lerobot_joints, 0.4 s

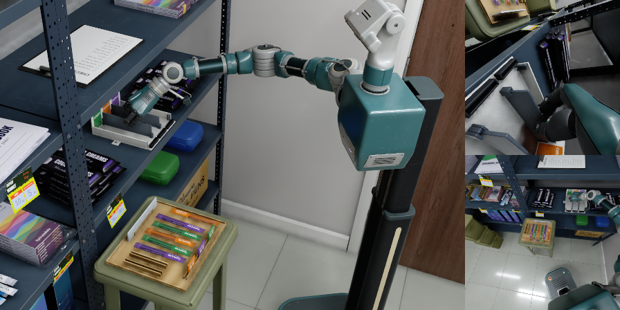R joints 64 58 -66 63 103 -37 -82, 711 -408 375, 53 -28 -80, 51 86 5, 2, tips 15 38 125, 24 54 126, 6 55 126, -10 41 59, -22 41 54. Torso joints 772. Base. Camera 695 1293 1536, -16 -78 -61, -99 16 5
{"j1.pos": 64.0, "j2.pos": 57.5, "j3.pos": -66.4, "j4.pos": 62.6, "j5.pos": 102.7, "j6.pos": -36.5, "j7.pos": -82.0, "grip.pos": 2, "thumb_x.pos": 15.1, "thumb_y.pos": 37.7, "thumb_z.pos": 124.8, "index_x.pos": 24.4, "index_y.pos": 54.4, "index_z.pos": 125.7, "middle_x.pos": 6.0, "middle_y.pos": 55.3, "middle_z.pos": 125.6, "ring_x.pos": -9.9, "ring_y.pos": 41.2, "ring_z.pos": 59.3, "little_x.pos": -21.7, "little_y.pos": 41.0, "little_z.pos": 53.5, "t1.pos": 772.1, "forward.pos": 0.0, "left.pos": 0.0, "turn_left.pos": 0.0}

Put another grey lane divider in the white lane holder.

{"j1.pos": 64.0, "j2.pos": 57.5, "j3.pos": -66.4, "j4.pos": 62.6, "j5.pos": 102.7, "j6.pos": -36.5, "j7.pos": -82.0, "grip.pos": 11, "thumb_x.pos": 15.0, "thumb_y.pos": 32.6, "thumb_z.pos": 124.8, "index_x.pos": 24.3, "index_y.pos": 60.2, "index_z.pos": 125.5, "middle_x.pos": 6.0, "middle_y.pos": 60.7, "middle_z.pos": 125.5, "ring_x.pos": -10.0, "ring_y.pos": 40.8, "ring_z.pos": 59.3, "little_x.pos": -21.2, "little_y.pos": 40.6, "little_z.pos": 53.9, "t1.pos": 772.1, "forward.pos": 0.0, "left.pos": 0.1, "turn_left.pos": 0.0}
